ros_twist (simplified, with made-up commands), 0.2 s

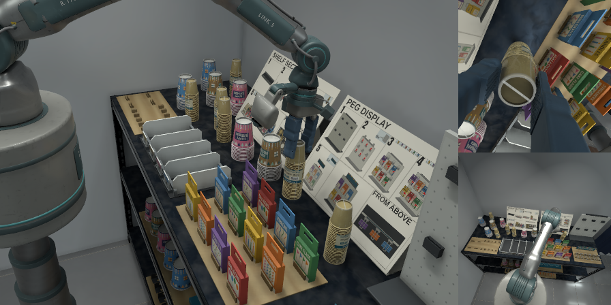R 664 -248 198, -11 -3 -99, -96 -26 12, 42. Base. Camera 149 -1048 746, 34 79 -51, 92 -38 2

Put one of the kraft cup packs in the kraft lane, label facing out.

twist: {linear: {x: 0.000, y: 0.000, z: 0.037}, angular: {x: 0.00, y: 0.00, z: 0.00}}
gripper: {position: 0.040}
cmd_vel: {linear: {x: 0.000, y: 0.000}, angular: {z: 0.00}}
